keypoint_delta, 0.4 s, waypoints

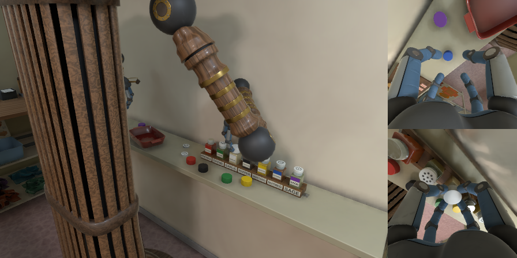R 203 556 1121, 0 100 0, 74 -1 -67, 40, tips 0 -28 178, 29 1 178, -1 31 179, -30 1 178. L -443 496 1570, 1 100 0, 77 0 -64, 75, tips 0 47 179, 47 0 179, 0 -47 179, -47 0 179. Base. Camera 1531, 0 39 92, 100 -1 0

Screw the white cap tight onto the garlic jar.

R501499500496499501505499497t500499500i501500500m500501500r499500500 L500500500t500500500i500500500m500500500r500500500 B500500500
